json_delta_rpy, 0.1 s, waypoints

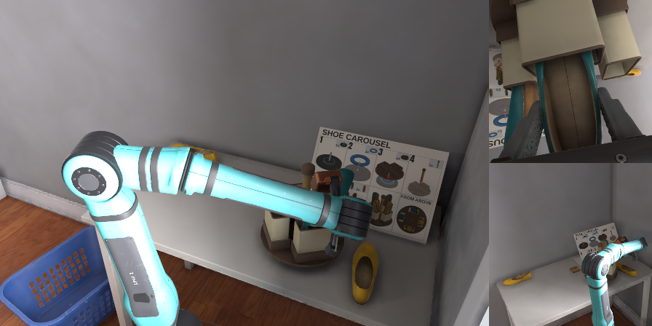R 296 -361 215, 76 29 -58, -36 93 0, 58. Camera -599 -334 925, 83 17 -53, 20 -98 0

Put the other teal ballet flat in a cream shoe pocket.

{"arm": {"position": {"x": -0.2, "y": -0.2, "z": -3.2}, "rotation": {"roll": -0.1, "pitch": 0.2, "yaw": 0.0}, "grip": 0.40}}
